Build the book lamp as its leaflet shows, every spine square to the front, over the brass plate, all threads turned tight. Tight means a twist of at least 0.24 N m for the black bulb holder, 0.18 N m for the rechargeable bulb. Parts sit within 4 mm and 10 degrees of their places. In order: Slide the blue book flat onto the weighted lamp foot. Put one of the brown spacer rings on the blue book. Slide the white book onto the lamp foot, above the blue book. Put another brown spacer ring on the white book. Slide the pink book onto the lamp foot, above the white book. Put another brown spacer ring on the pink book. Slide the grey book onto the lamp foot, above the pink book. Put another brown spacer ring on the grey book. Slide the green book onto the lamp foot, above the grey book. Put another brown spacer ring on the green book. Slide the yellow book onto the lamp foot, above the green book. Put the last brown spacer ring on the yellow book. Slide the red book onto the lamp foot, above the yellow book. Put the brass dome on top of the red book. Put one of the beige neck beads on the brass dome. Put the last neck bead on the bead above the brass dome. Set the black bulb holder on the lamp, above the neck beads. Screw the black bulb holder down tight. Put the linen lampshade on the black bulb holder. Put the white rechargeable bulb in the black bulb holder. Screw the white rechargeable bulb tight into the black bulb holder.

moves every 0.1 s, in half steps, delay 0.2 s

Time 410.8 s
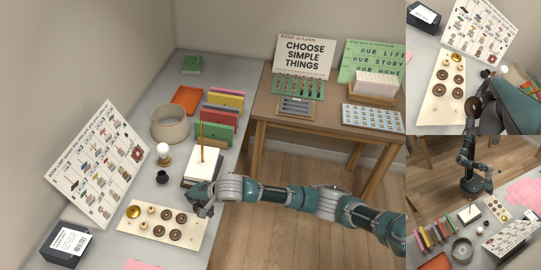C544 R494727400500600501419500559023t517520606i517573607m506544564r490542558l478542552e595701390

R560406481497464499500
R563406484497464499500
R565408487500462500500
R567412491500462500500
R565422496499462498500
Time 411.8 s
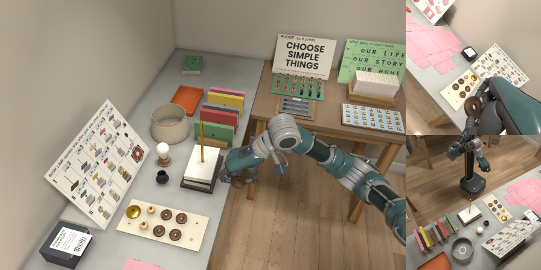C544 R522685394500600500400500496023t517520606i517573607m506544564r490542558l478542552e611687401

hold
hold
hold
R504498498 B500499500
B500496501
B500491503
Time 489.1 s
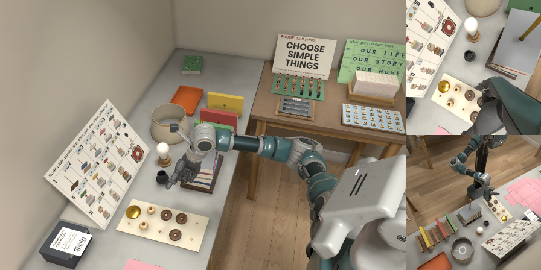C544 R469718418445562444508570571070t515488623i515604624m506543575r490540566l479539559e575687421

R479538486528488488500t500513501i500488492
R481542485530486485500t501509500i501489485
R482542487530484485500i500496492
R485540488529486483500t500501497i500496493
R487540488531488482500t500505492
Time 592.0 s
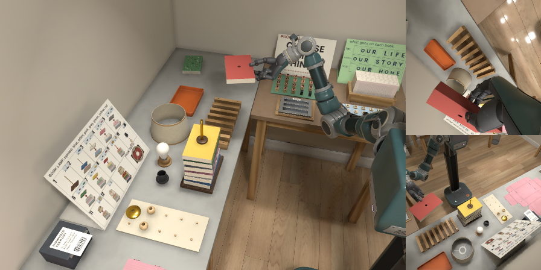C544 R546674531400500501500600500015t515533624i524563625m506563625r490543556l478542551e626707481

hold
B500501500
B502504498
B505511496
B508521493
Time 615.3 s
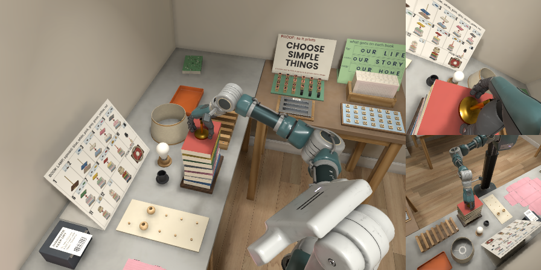C544 R494703467501600500419501559064t515507625i524586625m507587626r490541560l478540554e583670411

R500464496t500511500i499489500m500488500
R501434497t500504500i500498500m500498499l500500502
R501412497t500515498i500492499m500493498r500500499l501501498
R495408489500496500500t499502500i500497500m500496500r500500501l501500500
R484424477499490498500t500502500i500498500m500498500r500500501
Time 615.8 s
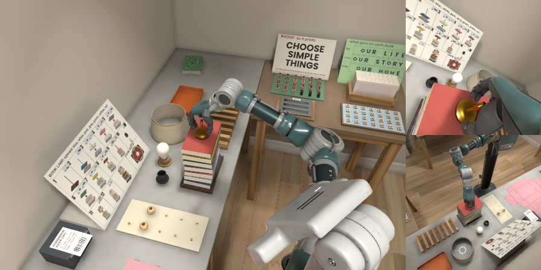C544 R494694467500600500419500559050t515515625i524579626m507580625r490541566l478539560e581668412

R469462460496484497500t500497500i500500501m500499500l500500501
R453510443496482497500m500499500
R443546432496484497500t500499500i500499500
R442560430497486499500
R445564431497486499500e487526496
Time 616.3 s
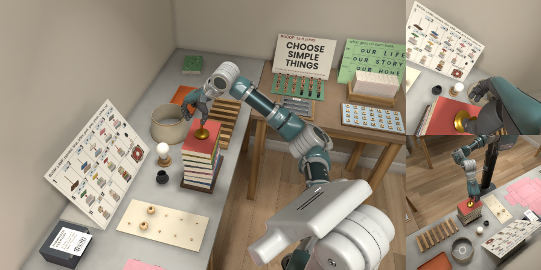C544 R488683460502600498414503551041t515519624i524575626m507576625r490540566l479539560e574668413

R445564431498486501500e480526497
R443564432498486501500e478528496
R442564435498486501500
R442564438500486500500
R441564436500484500500
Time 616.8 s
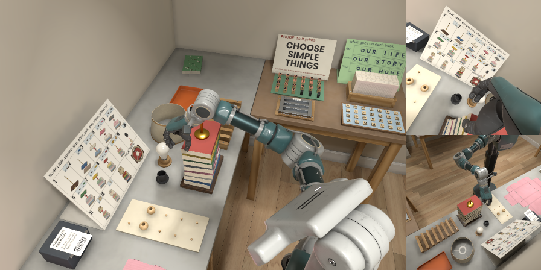C544 R471701441503600496408504538041t515518624i524575626m506575625r490541566l479539560e568677412

R441564436500482500500
R441564440499480503500
R441566445500476504500
R443572450502472504500
R452576459504470503500
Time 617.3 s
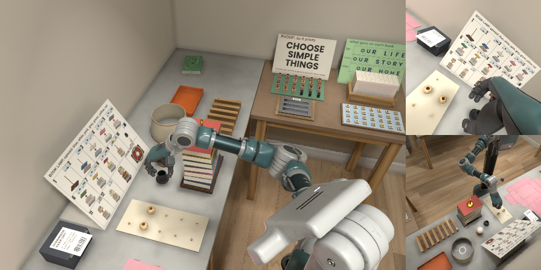C544 R456719425503600496403504523041t515518624i524575626m506575625r490541566l479539560e556687409

R466578472504470504500
R481572485503474505500
R492560493502480504500
R498538496502486504500
R500518496501494502500
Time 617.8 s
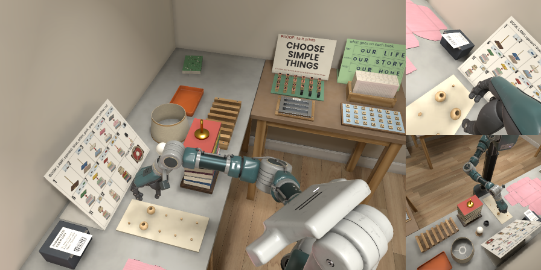C544 R446738418501600499400501498041t515518624i524575626m506575625r490541566l479539560e550695404

hold
hold
hold
R501516497
R504536498
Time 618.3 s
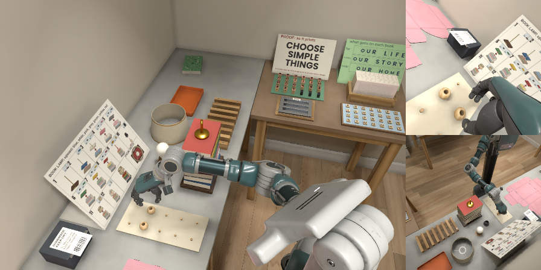C544 R446742418500600499400500494041t515518624i524575626m506575625r490541566l479539560e550696404

R503546496
R502542499
R501536497
R501532497
R501528497
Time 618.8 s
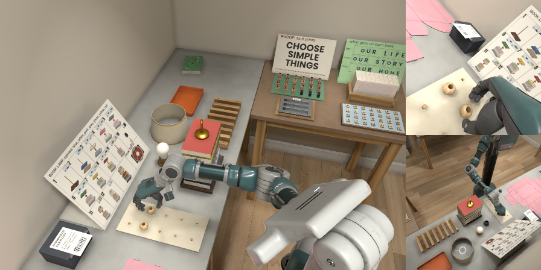C544 R446752418500600499400500494041t515518624i524575626m506575625r490541566l479539560e549699401

R503526496
R503514496
R501504497
Ri500501500
hold
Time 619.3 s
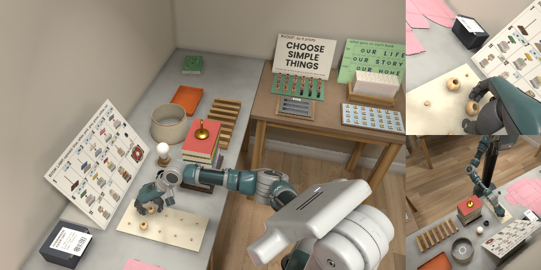C544 R446757418500600499400500494041t515518624i524575625m506575625r490541566l479539560e549701400

Rt500503500i500497500m500498500
R501496497t500505500i500495500m500495500
R501492497
Rt500505500i500494500m500495500
Rt500504500i500495500m500495500
Rt500504500i500495500m500495500
Rt500501500i500494500m500495500
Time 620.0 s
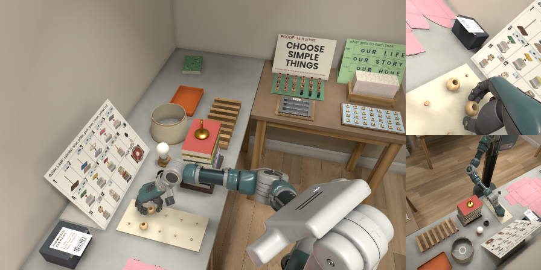C544 R446757418500600499400500494029t515524624i524568626m506569625r490541566l479539560e549701400

Rt500502500i500499500m500499500
Rt500508498i500498499m500498499r500500499l500500499
Rt501514497i499496498m500496498r500500497l500500497
Rt501516496i499493498m499494497l501500497
Rt501514496m499493497r500500497
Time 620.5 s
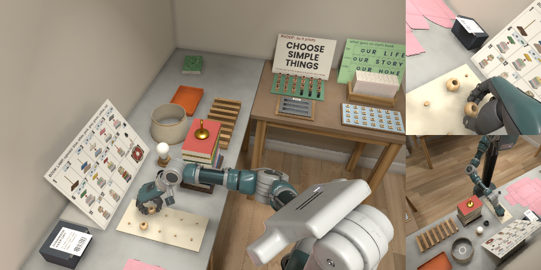C544 R446757418500600499400500494026t515525625i524565626m507566626r490541566l479539559e549701400

Rt501509498i499495499m500494498r500500497l501501498
Rl500500498
R502498499r500500497l500500498
Rl500500498
Rr500501497l500501498
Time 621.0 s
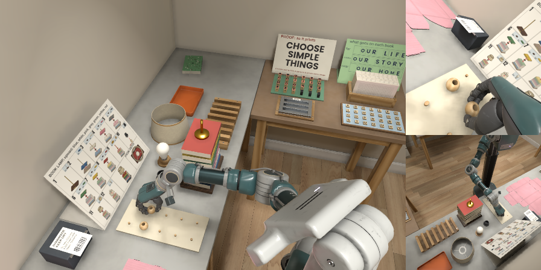C544 R446757418500600499400500494024t515527624i523564625m507566625r490540561l479540555e549701400

R501492497
R501482497
R501464497r499501498l500501498
R501446497500502500500
R507426505500512500500e513470521
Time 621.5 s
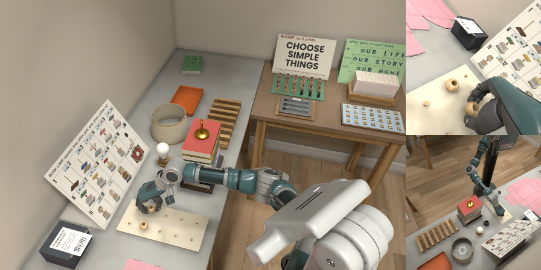C544 R446754418500600500400500494024t515526624i523564625m507566625r490541558l479541552e550700401

R517410516502522499500
R528398529502528499500
R534398537500526500500t501512497i499494498m499494498r500501500
R540400543500522500500t501513497m499493498
R543404545499520498500t501514496
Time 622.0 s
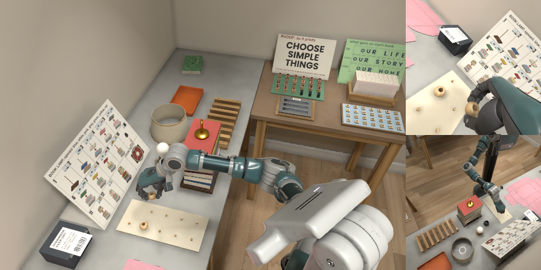C544 R450733423500600500400500510023t515527624i523564625m507566625r490542556l478541551e556691407

R547404548500518500500t500510498i500496499m500495499
R548408550500516500500
R550410551500516500500
R551412553499516498500m500494498
R555416555499514498500
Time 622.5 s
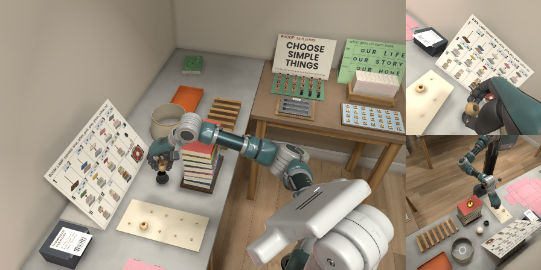C544 R462708436500600500403500526023t515527624i524564625m506566626r490543556l478541551e563680411

R557418559500514500500
R559422560502514499500
R560424561502516499500
R564430564500516500500
R570438568500516500500
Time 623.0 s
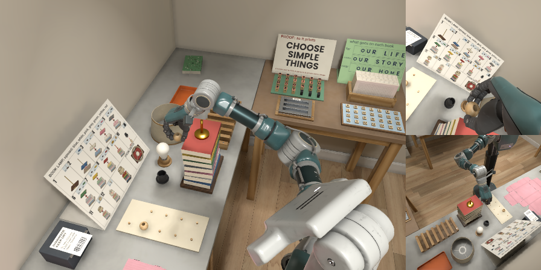C544 R475689450500600500407500538023t515526624i524564625m506566626r490543556l478541551e568672413

R572454567502518499500e521468503
R572472567502520499500
R562494556502518499500
R544520538500516500500
R524526517500512500500
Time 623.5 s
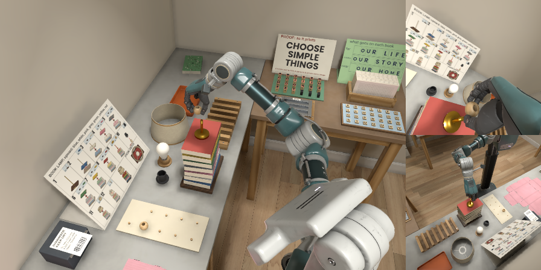C544 R495675470500600500415500553023t515526624i524564625m506566626r490543556l478541551e574664414

R511516504
R503502496502502499500
R500498496
hold
R497500490
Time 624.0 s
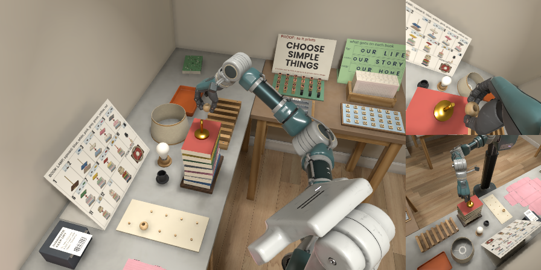C544 R499680474500600500419501559023t515526624i524564625m506566626r490543556l478541551e577665413

R490504476
R482506464
R479506459
R483510466
R488514481
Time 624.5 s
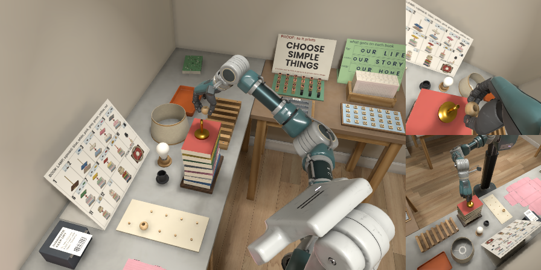C544 R496681470501600500419501559023t515526624i524564625m506566626r490543556l478541551e578665413

R494516492
R496512497
R499506498t502510497m500494497
R500504500
R500506500
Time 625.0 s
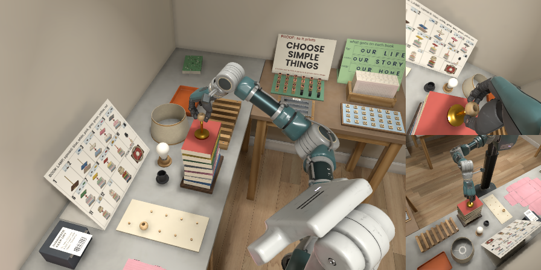C544 R494684467501600500419501559023t515526624i524564625m506566625r490543556l478541551e579666412

R501506497
R502504495
R502500495
hold
hold
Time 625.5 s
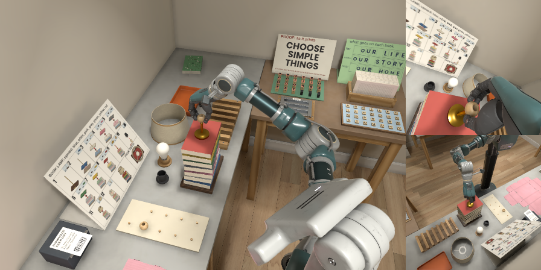C544 R494686467501600500419501559023t516526624i524564625m506566625r490543556l478541551e579667412

hold
Rt500510498i499496499
R500498496
hold
hold
R500518496
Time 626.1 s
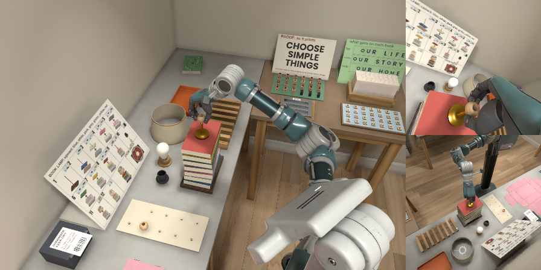C544 R494686467501600500419501559023t515526624i524564625m506566625r490543556l478541551e579667412

R500540496
R500552496
R502550495
R503540496
R501528497
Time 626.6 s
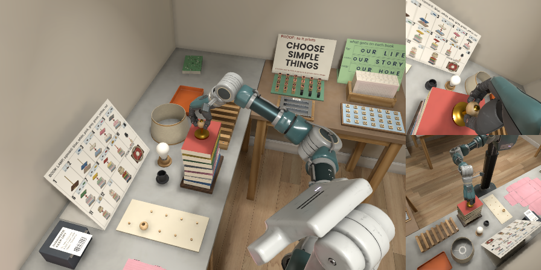C544 R494695467501600500419501559022t515527624i523563625m506566625r490543556l478541551e582668411

R501514497t500510498m500493498
Rt500508498m500494498
hold
hold
R501496497t500504499i500499500m500497499
R501494497t500501500i500501500m500499500
